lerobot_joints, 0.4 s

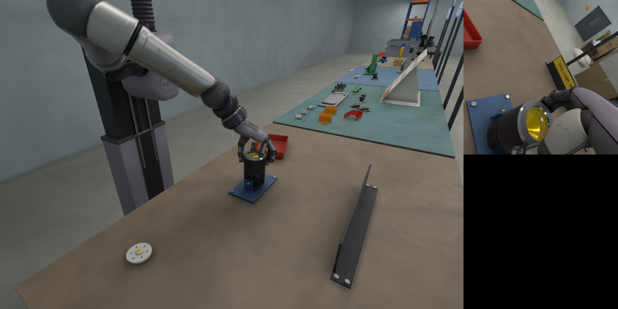R joints 127 45 31 114 62 26 -117, 511 -133 90, 0 -1 -100, 93 37 0, 56, tips 15 2 104, 19 72 106, 5 70 105, -9 36 47. Torso joints 755. Base. Camera 734 -656 396, -44 77 -46, 88 48 -2
{"j1.pos": 127.0, "j2.pos": 44.8, "j3.pos": 31.3, "j4.pos": 113.8, "j5.pos": 62.4, "j6.pos": 26.4, "j7.pos": -117.0, "grip.pos": 70, "thumb_x.pos": 14.7, "thumb_y.pos": 2.4, "thumb_z.pos": 104.3, "index_x.pos": 19.5, "index_y.pos": 72.3, "index_z.pos": 105.7, "middle_x.pos": 4.7, "middle_y.pos": 69.9, "middle_z.pos": 105.2, "ring_x.pos": -8.7, "ring_y.pos": 35.7, "ring_z.pos": 46.8, "t1.pos": 755.4, "forward.pos": 0.0, "left.pos": 0.0, "turn_left.pos": 0.0}

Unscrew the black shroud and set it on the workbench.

{"j1.pos": 127.1, "j2.pos": 44.9, "j3.pos": 31.2, "j4.pos": 114.1, "j5.pos": 62.3, "j6.pos": 26.2, "j7.pos": -116.7, "grip.pos": 92, "thumb_x.pos": 13.6, "thumb_y.pos": -5.3, "thumb_z.pos": 104.3, "index_x.pos": 20.0, "index_y.pos": 81.6, "index_z.pos": 105.7, "middle_x.pos": 4.7, "middle_y.pos": 80.9, "middle_z.pos": 105.2, "ring_x.pos": -8.7, "ring_y.pos": 33.7, "ring_z.pos": 51.8, "t1.pos": 755.4, "forward.pos": -0.2, "left.pos": -0.1, "turn_left.pos": 0.0}
